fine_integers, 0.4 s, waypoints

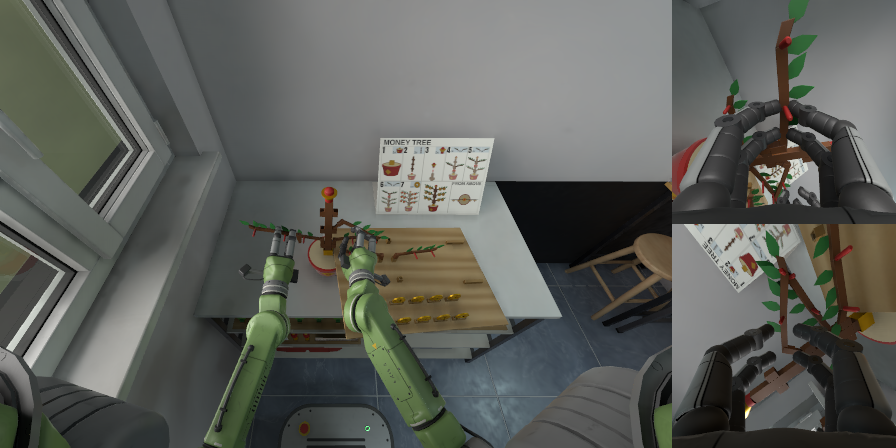R 557 -55 236, 96 3 -29, -26 52 -81, 20, tips 18 -18 146, 18 18 146, -18 18 146, -18 -18 147. L 546 139 271, 100 -2 0, 0 -29 96, 4, tips 19 10 145, 18 -10 146, -18 -10 146, -18 10 145. Base. Head 0 52. Camera 106 0 881, 61 0 -79, 0 -100 0
55656,-5497,23569,-9599,16603,-6702,1987,1847,-1798,14640,1842,1789,14606,-1842,1821,14634,-1842,-1795,14677,54600,13910,27082,14271,10440,14055,372,1875,1000,14485,1842,-972,14565,-1842,-961,14560,-1842,1003,14486,0,0,0,-3,9092

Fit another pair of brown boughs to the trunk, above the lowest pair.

60461,-5325,22051,-9635,16698,-6668,2024,1847,-1817,14647,1842,1814,14615,-1842,1845,14643,-1842,-1841,14624,54605,13899,27080,14274,10440,14061,0,1870,-1732,12822,1842,3128,11565,-1842,3101,11694,-1842,-2797,11886,6,2,2,-7,9094
